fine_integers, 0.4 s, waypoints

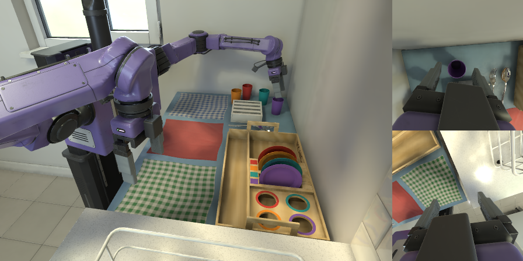R 348 -260 1067, 0 0 -100, 0 -100 0, 94. L 539 531 935, 32 -1 -95, -3 -100 0, 75. Base. Camera 621 -588 1405, -35 77 -54, 92 40 -2
34812,-25970,106664,31415,28,12,9400,53937,53111,93457,30930,-384,5096,7468,0,0,0

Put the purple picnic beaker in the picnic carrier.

34812,-25966,106660,31416,35,8,9400,53835,52985,88455,30944,-524,5264,7468,1,-4,-3
